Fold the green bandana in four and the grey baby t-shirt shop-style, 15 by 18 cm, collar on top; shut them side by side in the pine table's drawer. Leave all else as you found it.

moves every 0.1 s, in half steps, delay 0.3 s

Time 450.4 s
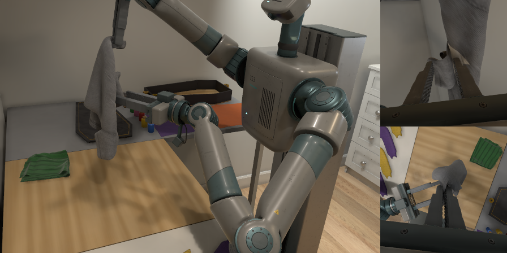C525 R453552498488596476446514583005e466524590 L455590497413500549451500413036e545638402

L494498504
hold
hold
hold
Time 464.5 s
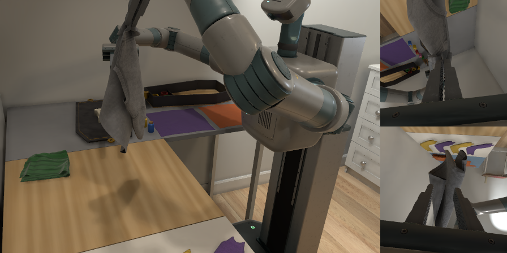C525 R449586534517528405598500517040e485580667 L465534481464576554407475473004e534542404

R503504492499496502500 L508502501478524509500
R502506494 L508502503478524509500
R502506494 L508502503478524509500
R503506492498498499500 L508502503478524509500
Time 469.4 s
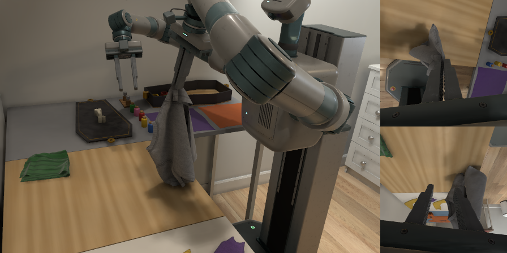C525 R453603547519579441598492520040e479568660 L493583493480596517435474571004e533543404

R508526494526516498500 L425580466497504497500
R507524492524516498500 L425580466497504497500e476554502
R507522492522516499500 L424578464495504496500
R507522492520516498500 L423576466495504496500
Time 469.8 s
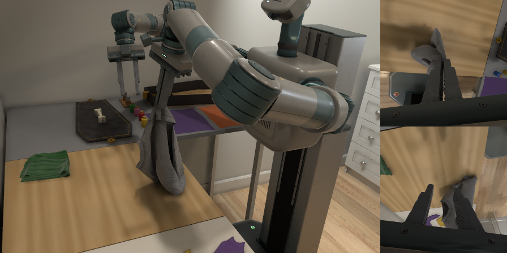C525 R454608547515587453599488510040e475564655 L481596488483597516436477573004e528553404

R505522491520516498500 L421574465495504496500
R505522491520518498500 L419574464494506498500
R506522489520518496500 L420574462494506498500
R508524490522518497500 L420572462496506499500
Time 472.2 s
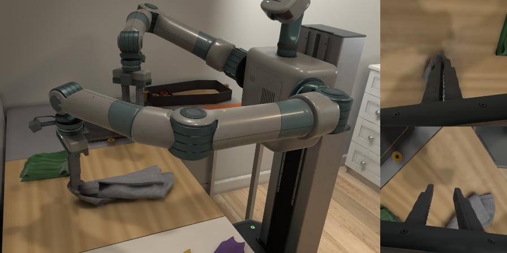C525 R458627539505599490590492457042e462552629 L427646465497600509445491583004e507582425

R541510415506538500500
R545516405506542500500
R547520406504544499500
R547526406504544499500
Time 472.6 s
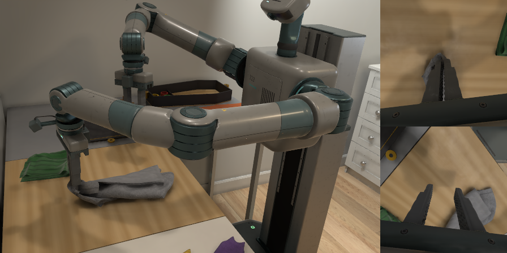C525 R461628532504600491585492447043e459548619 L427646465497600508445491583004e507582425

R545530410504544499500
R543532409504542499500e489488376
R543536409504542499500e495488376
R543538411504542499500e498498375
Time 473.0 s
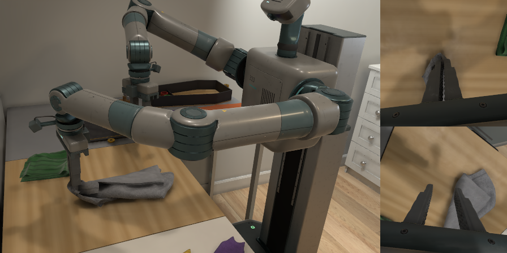C525 R469632515502600494567494426043e456544600 L427646465497600509445491583004e507582425

R542546413506544502500e502504374
R539554416506544502500e504514375
R536558424505540504500
R530554436504534501500
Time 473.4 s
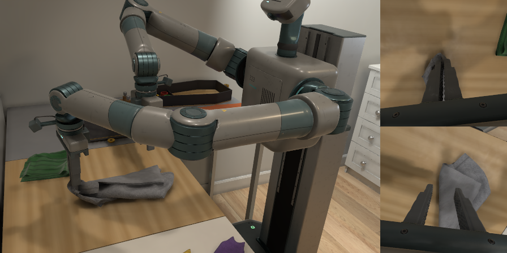C525 R475638501501600497548497412043e456543580 L427646465497600509445491583004e507582425

R523540457502524501500
R513522475
hold
hold
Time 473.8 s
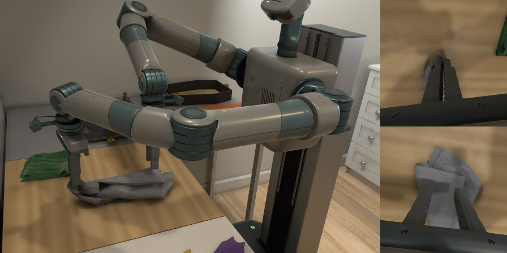C525 R480647490500600500530500405043e457545564 L427646464497600509445491583004e507582425

hold
hold
hold
R501498503
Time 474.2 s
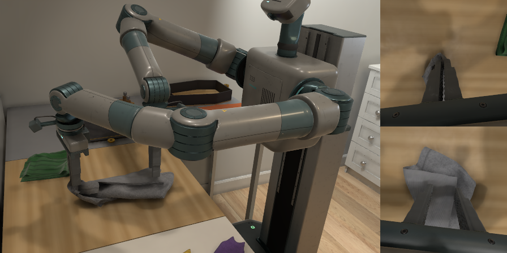C525 R481648488500600500528500404043e457546562 L427646464497600509445491583004e507582425

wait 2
R506506506
R513518511
R516536514
R517550512501498503500
R512552508
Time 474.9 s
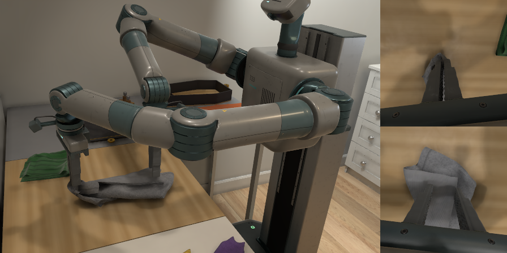C525 R481649489500600500528500404043e457546562 L427646464497600509445491583004e507582425

R507546504
R503528503500500500497
R502514501
hold
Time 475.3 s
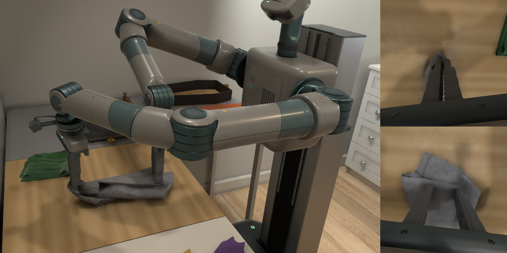C525 R483658491499600500528501404043e456550560 L427646464497600509445491583004e507582425

hold
hold
hold
R501500503500500500503
hold
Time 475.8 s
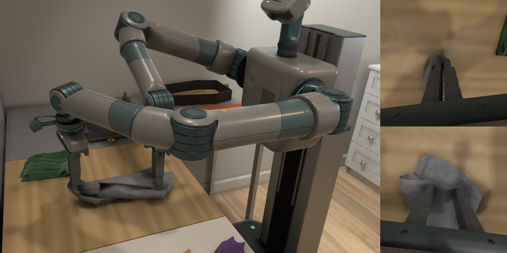C525 R483659491499600500528500404040e455551560 L427646464497600509445491583004e507582425

hold
R502498501500500500497
hold
hold
hold
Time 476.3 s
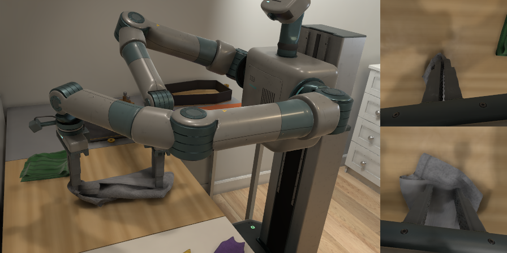C525 R483659491500600500528500404040e455552560 L427646464497600509445491583004e507582425

hold
R502500501
R502500501500500500503
hold
R502502501
R502502501500500500497
R502504501
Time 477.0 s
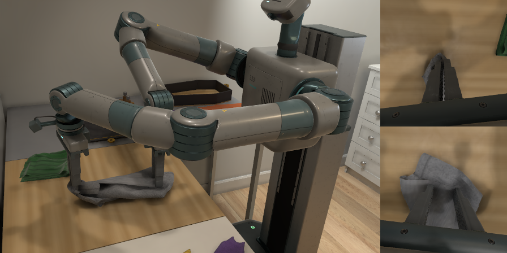C525 R483659491500600500528500404043e455552560 L427646464497600509445491583004e507582425

hold
hold
hold
R502502501
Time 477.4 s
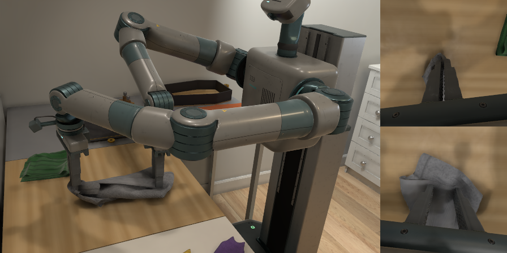C525 R483660491500600500528500404040e455552560 L427646464497600509445491583004e507582425

R502502501500500500503
hold
R502500501500500500497
hold
hold
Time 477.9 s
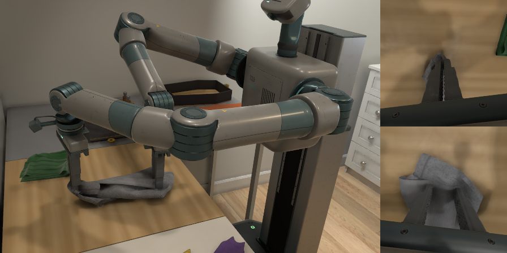C525 R483660491500600500528500404043e455552560 L427646464497600509445491583004e507582425

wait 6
R501500503500500500497
R501502503
R502502501500500500497
R502502501500500500497
hold
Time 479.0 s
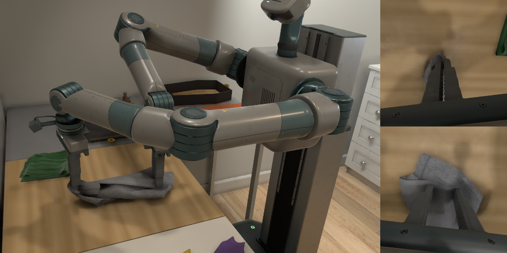C525 R483660491500600500528500404038e455552560 L427646464497600509445491583004e507582425

R502502501500500500497
hold
R502504501500500500497
hold
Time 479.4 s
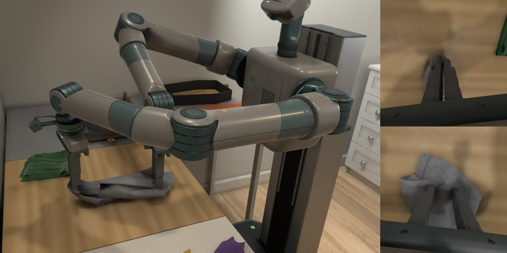C525 R483660491500600500528500404033e455552560 L427646464497600509445491583004e507582425

R502502501500500500497
hold
R502502501500500500497
hold
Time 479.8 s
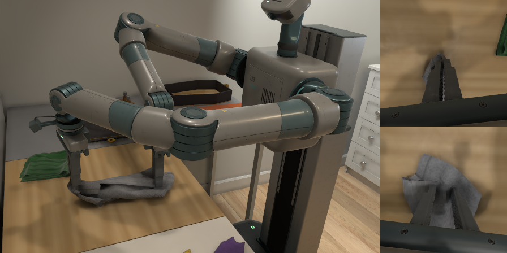C525 R483660491500600500528500404029e455553560 L427646464497600509445491583004e507582425

R501504503500500500497
hold
R501502503500500500497
hold
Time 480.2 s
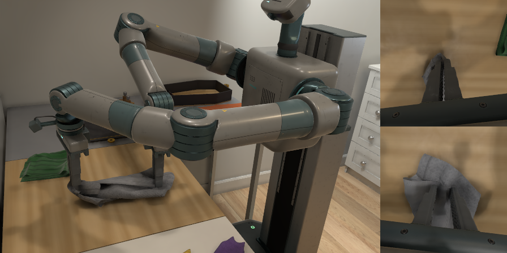C525 R483660491500600500528500404026e455553560 L427646464497600509445491583004e507582425

R500502500500500500497
hold
R502504501500500500497
hold
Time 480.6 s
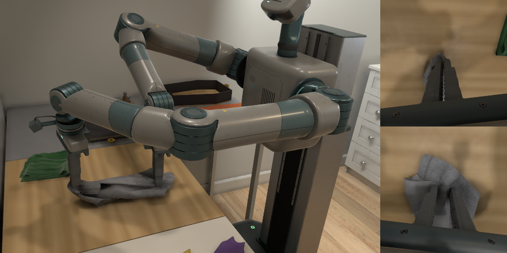C525 R483660491500600500528500404023e455553560 L427646464497600509445491583004e507582425

R502502501
hold
R502502501502500501497
hold
R502504501500500500497
hold
R501502503500500500497
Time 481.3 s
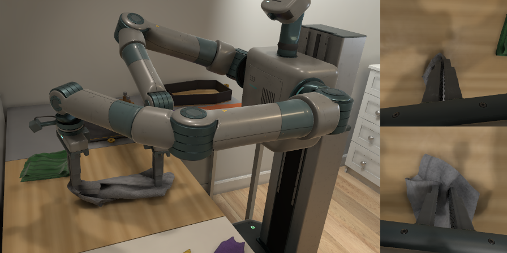C525 R483660491500600500528500404021e455553560 L427646464497600509445491583004e507582425

hold
hold
R502504501500500500497
hold
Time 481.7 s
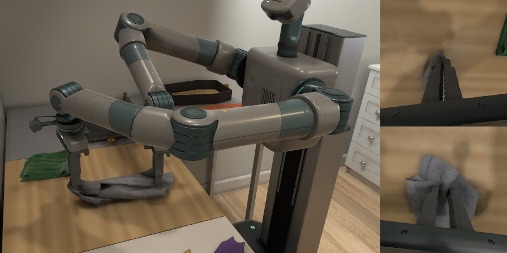C525 R483660491500600500528500404019e455553560 L427646464497600509445491583004e507582425

hold
R502502501
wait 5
R502502501500500500497
R502498501
hold
R502500501500500500497
hold
R502500501500500500497
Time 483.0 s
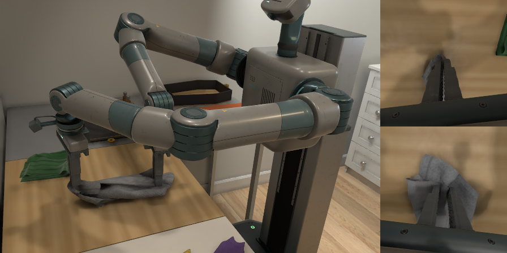C525 R483660491500600500528500404018e455552560 L427646464497600509445491583004e507582425

R502498501
hold
R502500501500500500497
R502500501
R502500501500500500528
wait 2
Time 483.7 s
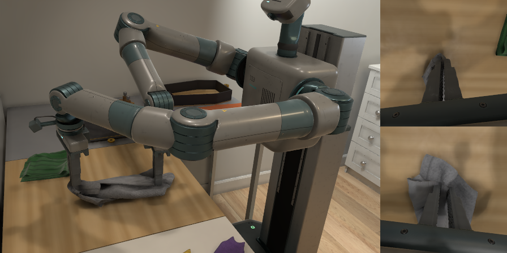C525 R483660491500600500528500404016e455552560 L427646464497600509445491583004e507582425

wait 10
R501500503
hold
hold
hold
R502498501499500502497
hold
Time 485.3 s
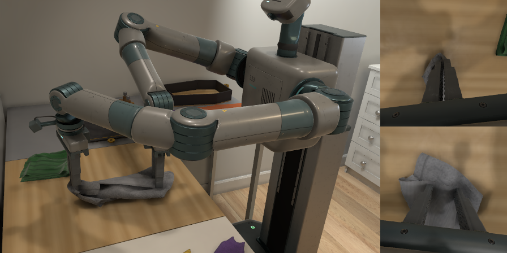C525 R483660491500600500528500404044e455552560 L427646464497600509445491583004e507582425

hold
R502500501500500500497
hold
R502500501500500500497
hold
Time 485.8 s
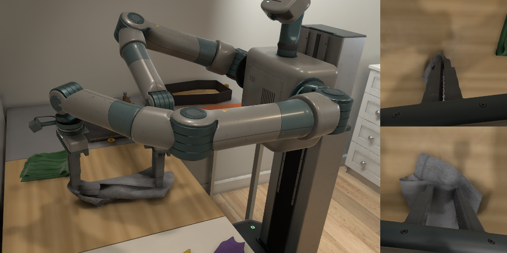C525 R483660491499600500528500404038e455552560 L427646464497600509445491583004e507582425

R502498501500500500497
hold
R502498501500500500497
hold
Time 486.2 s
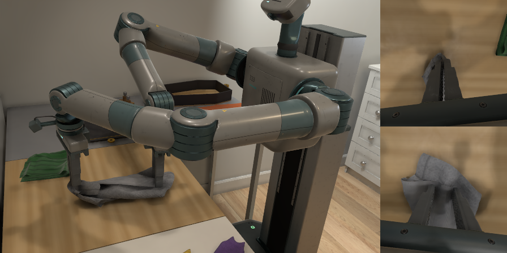C525 R483660491499600500528500404032e455552560 L427646464497600509445491583004e507582425

R502500501500500500497
hold
R500500500500500500497
hold
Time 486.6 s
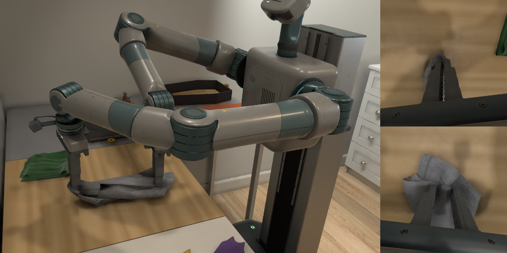C525 R483660491500600500528500404027e455552560 L427646464497600509445491583004e507582425

R502498501500500500497
hold
R502498501500500500497
hold
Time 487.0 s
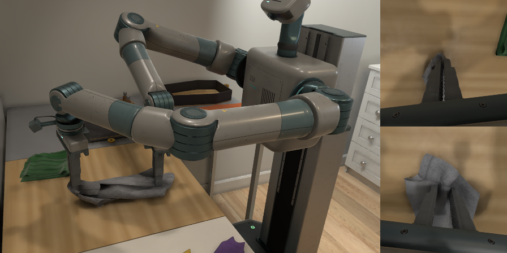C525 R483660491500600500528500404022e455552560 L427646464497600509445491583004e507582425

R502500501500500500497
hold
hold
hold
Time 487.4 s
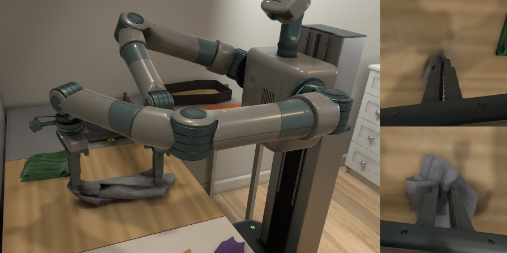C525 R483660491500600500528500404018e455552560 L427646464497600509445491583004e507582425

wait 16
R501500503500500500526
hold
hold
hold
hold
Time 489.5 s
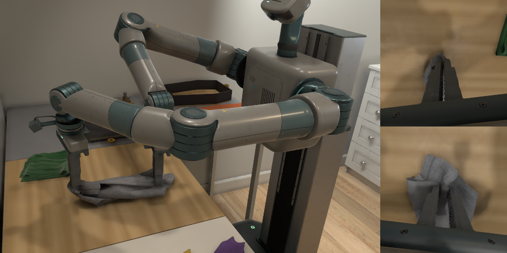C525 R483660491500600500528500404044e455552560 L427646464497600509445491583004e507582425

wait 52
R503492499
R503484499
R503474499
R503466499
R503466499
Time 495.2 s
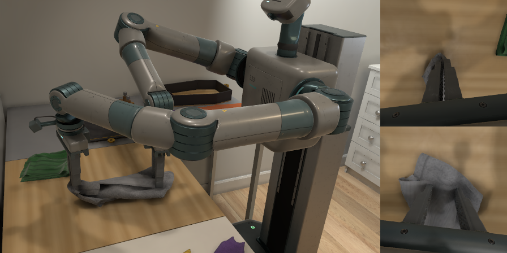C525 R483659491500600500528500404044e455552560 L427646464497600509445491583004e507582425

R503470499
R502480501
hold
hold
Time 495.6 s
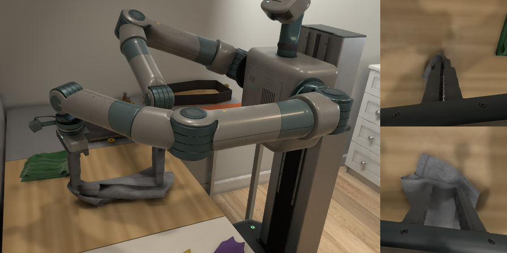C525 R484654490500600500528500404044e456549561 L427646464497600509445491583004e507582425

R502498501
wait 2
R504500495500500500482
R507502492
R508510490
R509516492
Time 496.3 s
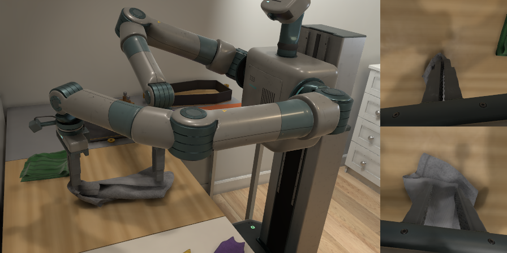C525 R484653490500600500528500404044e456549562 L427646464497600509445491583004e507582425

R506524496
R505526497
R502524501
R502520501
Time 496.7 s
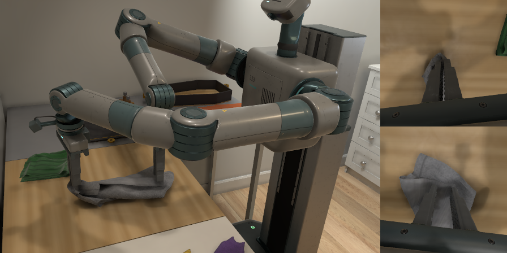C525 R485655489500600500528500404026e456550559 L427646464497600509445491583004e507582425

hold
hold
hold
hold
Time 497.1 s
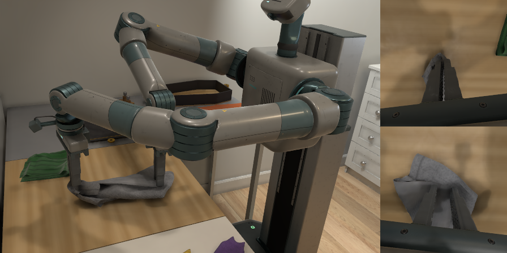C525 R485659489500600500528500404026e455553558 L427646464497600509445491583004e507582425

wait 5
R502500501
hold
R502502501
hold
hold
hold
hold
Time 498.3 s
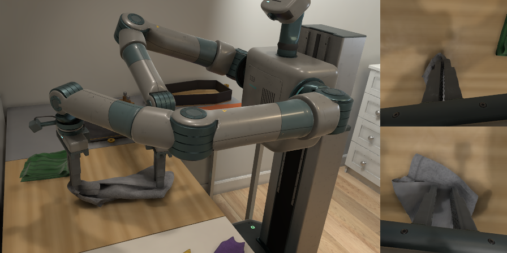C525 R485659489500600500528500404026e455553558 L427646464497600509445491583004e507582425

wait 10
R500500500500500500492
hold
R502500501500500500492
R502500501
R502500501500500500495
R502502501
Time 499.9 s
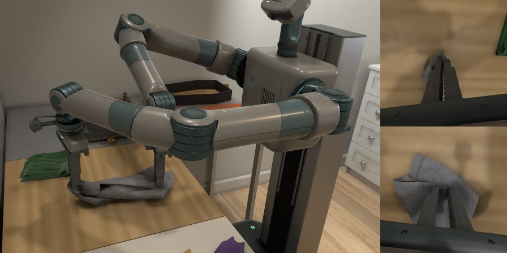C525 R485660489500600500528500404012e455553558 L427646464497600509445491583004e507582425

R502502501500500500497
R502500501
R502500501
hold
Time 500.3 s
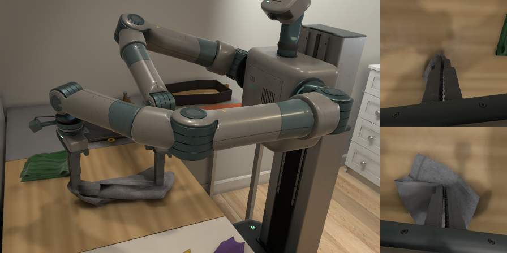C525 R485660489500600500528500404004e455553558 L427646464497600509445491583004e507582425

R502502501
hold
hold
R502500501
hold
hold
R502502501
hold
hold
R502500501
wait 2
R502486501 L503484499498500499500
R502470501500498500500 L501468498496498499500
R499444502500496500500 L501446498494498498500
R499424504500494500500 L501430498492498497500
R498412506500492500500 L502418494491496497500
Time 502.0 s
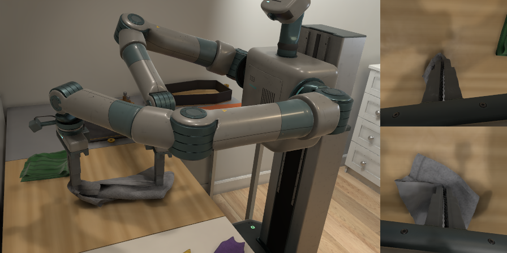C525 R485658489500600500528500404004e456552558 L427645464497600508444492583004e507581425

R498406506498492499500 L501412492491496497500
R496406507500490500500 L503412492491492497500
R493406508500488500500 L504412493490490499500
R489406513499480502500e513456536 L506412489493482502500
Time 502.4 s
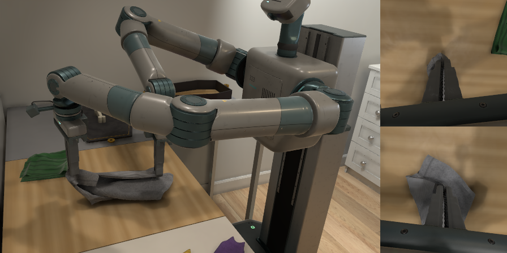C525 R484644489500600500532500405004e457545563 L426631463499600503442497582004e506573428

R485408518499472504500 L510414482495474503500
R480410523498466506500 L513414475499468504500
R476412526500464506500 L517416470499466504500
R471414530500464506500 L518420466498464506500
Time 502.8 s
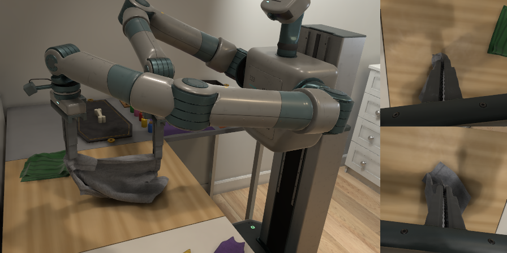C525 R482631491499600499540500408004e459538569 L427620462499600499436500577004e506565431

R470416532501464504500 L519422462498466506500
R466418533501464504500 L521424463498466506500
R465420535501462504500 L522422461499464504500
R462420531500460506500 L522426465501462504500
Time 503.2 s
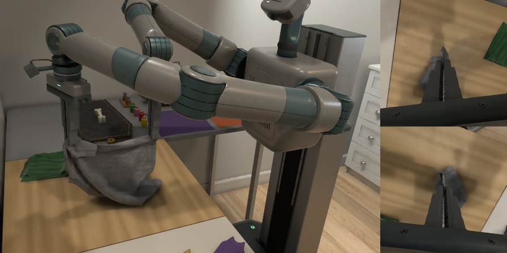C525 R478618495496600498557501418004e460533577 L429607457496600498423498563004e510558428

R460422531500458506500 L522426467500460506500
R459422528502456507500e507488541 L525428468500460506500
R455424527502456507500 L527428469502458507500
R449426525502456507500 L530430472502458507500e530454485
